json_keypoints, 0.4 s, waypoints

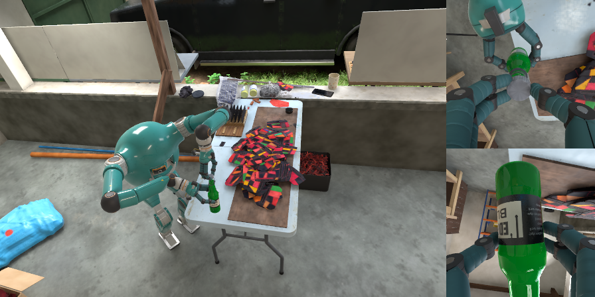R 587 47 158, 75 51 -42, -63 75 -20, 47, tips 0 -31 145, 12 34 146, -12 31 146. L 561 71 287, 18 -13 -97, -30 94 -18, 20, tips 0 19 144, 12 -18 146, -12 -18 146. Base. Camera 1414 -443 1312, -61 44 -66, 66 75 -11
{"right": {"points": [496.8, -14.2, 208.0, 607.6, 22.3, 164.5, 565.8, 72.4, 150.9], "thumb": [0.0, -31.3, 144.7], "index": [11.5, 33.8, 146.4], "middle": [-11.5, 31.1, 146.1]}, "left": {"points": [539.5, 86.6, 404.3, 555.3, 89.3, 283.7, 567.1, 51.9, 291.0], "thumb": [0.0, 18.8, 144.3], "index": [11.5, -18.2, 145.5], "middle": [-11.5, -18.2, 145.7]}, "base": [0.0, 0.0, 0.000]}

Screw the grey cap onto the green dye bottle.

{"right": {"points": [496.6, -14.2, 208.2, 602.9, 27.8, 163.3, 570.2, 66.9, 152.6], "thumb": [0.0, 0.3, 132.9], "index": [11.5, 6.0, 138.4], "middle": [-11.5, 6.5, 139.2]}, "left": {"points": [542.8, 84.6, 392.4, 560.8, 80.3, 273.2, 568.2, 56.9, 277.8], "thumb": [0.0, -7.9, 131.3], "index": [11.5, 4.1, 136.6], "middle": [-11.5, 6.2, 134.8]}, "base": [0.2, 0.0, 0.000]}
